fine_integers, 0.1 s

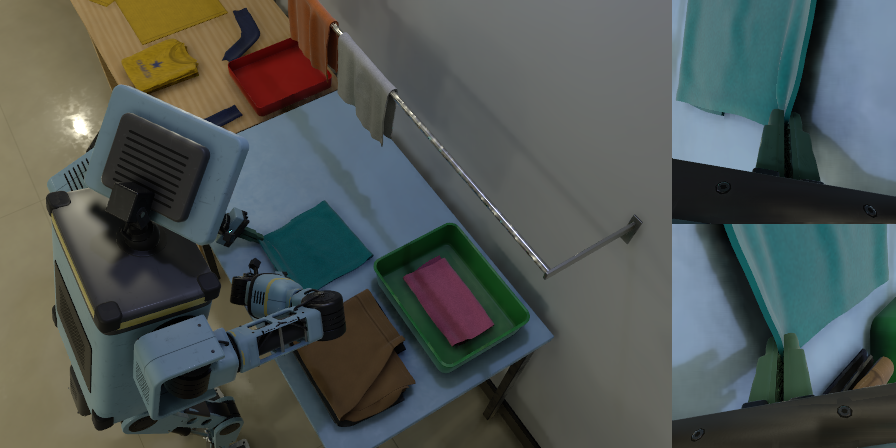R 395 -6 23, 71 0 -71, 71 1 71, 3. L 382 211 21, 66 -35 -67, -71 0 -70, 3. Base. Camera 51 -832 1730, 27 47 -84, 86 -51 -1
39520,-568,2296,17533,17683,7287,278,38223,21093,2139,-17146,19935,-10897,277,0,0,0

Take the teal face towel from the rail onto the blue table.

39703,-536,2503,17526,17675,7296,93,38362,21089,2279,-17142,19939,-10892,0,-7,-10,-1
